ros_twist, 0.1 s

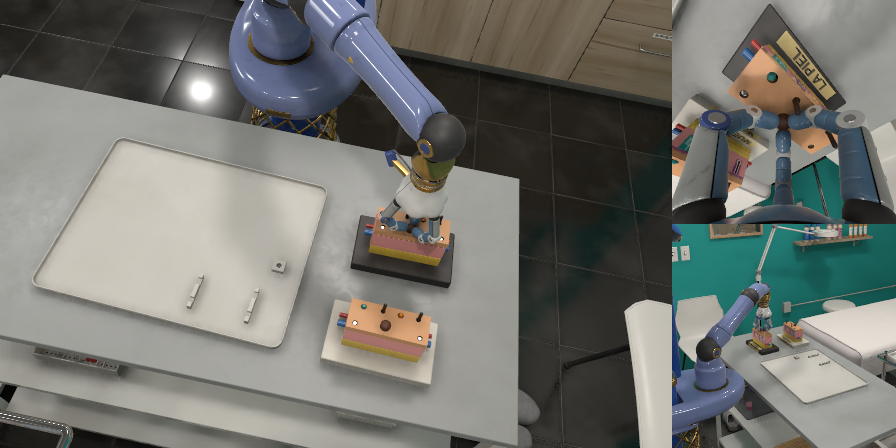R 538 374 912, 0 2 -100, -29 96 2, 12, tips 0 -15 132, 12 7 132, -12 6 132. Base. Camera 1162 271 1805, -56 -3 -83, -20 98 9

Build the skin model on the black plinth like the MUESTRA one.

twist: {linear: {x: 0.000, y: 0.000, z: 0.000}, angular: {x: 0.00, y: 0.00, z: 0.00}}
gripper: {position: 0.000}
thumb: {thumb_x: 0.000, thumb_y: 0.000, thumb_z: -0.009}
index: {index_x: 0.000, index_y: 0.000, index_z: 0.000}
middle: {middle_x: 0.000, middle_y: 0.000, middle_z: 0.000}
cmd_vel: {linear: {x: 0.000, y: 0.000}, angular: {z: 0.00}}
